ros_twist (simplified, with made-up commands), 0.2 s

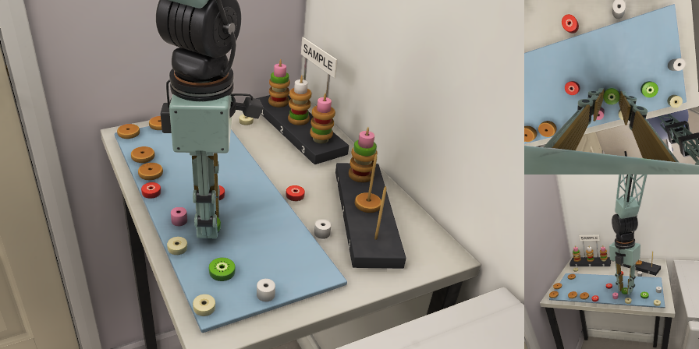R 395 -597 47, 0 0 -100, -90 43 0, 40. Camera -300 -356 659, 73 -36 -58, -42 -91 2

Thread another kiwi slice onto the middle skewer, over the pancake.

twist: {linear: {x: -0.026, y: -0.108, z: 0.121}, angular: {x: 0.00, y: 0.00, z: 0.00}}
gripper: {position: 0.040}
